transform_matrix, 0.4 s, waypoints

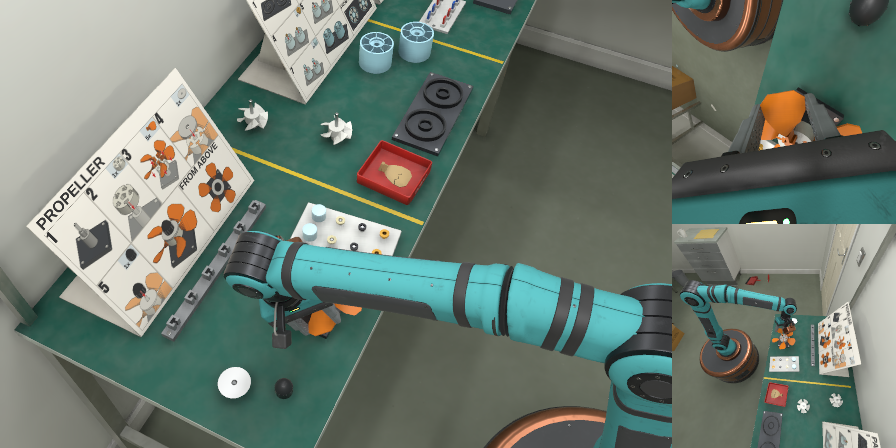R 660 56 888, -34 -24 -91, 69 59 -41, 51. Camera 395 512 1920, 27 -52 -81, -87 -49 2
matrix: -0.638 0.693 -0.336 0.660 0.769 0.592 -0.241 0.056 0.032 -0.412 -0.910 0.888; gripper: 0.051

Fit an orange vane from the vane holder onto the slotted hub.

matrix: -0.637 0.693 -0.338 0.660 0.770 0.592 -0.240 0.055 0.034 -0.413 -0.910 0.885; gripper: 0.041
